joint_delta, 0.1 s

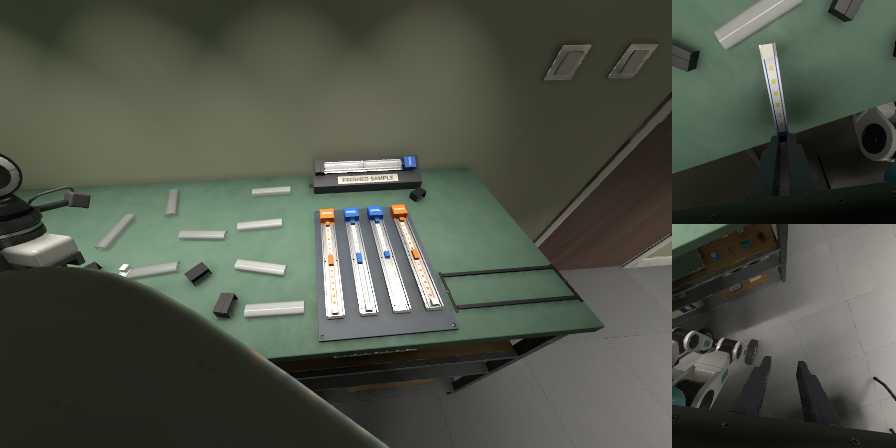R joints 112 102 -96 135 -82 104 30, 259 -400 153, 0 0 -100, 8 -100 0, 38. L joints 75 135 -89 125 96 -96 11, 50 518 92, -32 -12 -94, 37 -93 -1, 11. Torso joints 390. Base. Head 30 46. Camera 139 40 500, 60 35 -72, 50 -87 0

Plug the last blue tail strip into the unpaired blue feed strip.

R500500500500500500500500 L483409552559503478506489 B500500500
